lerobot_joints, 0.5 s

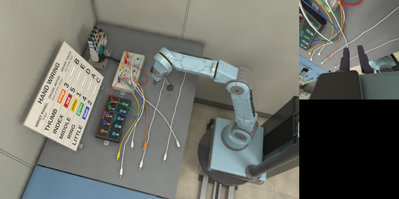R joints 17 18 13 77 -25 91 -1, 571 -48 148, 17 9 -98, -51 -84 -17, 19. Torso joints 236. Base. Camera 468 594 1296, 9 -43 -90, -97 -23 1
{"j1.pos": 17.3, "j2.pos": 17.6, "j3.pos": 13.2, "j4.pos": 77.3, "j5.pos": -24.8, "j6.pos": 91.0, "j7.pos": -0.5, "grip.pos": 27, "t1.pos": 236.1, "forward.pos": 0.0, "left.pos": 0.0, "turn_left.pos": 0.0}

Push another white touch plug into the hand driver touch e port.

{"j1.pos": 13.1, "j2.pos": 14.9, "j3.pos": 15.0, "j4.pos": 85.8, "j5.pos": -17.0, "j6.pos": 103.7, "j7.pos": 9.8, "grip.pos": 27, "t1.pos": 236.1, "forward.pos": 0.0, "left.pos": 0.0, "turn_left.pos": 0.0}
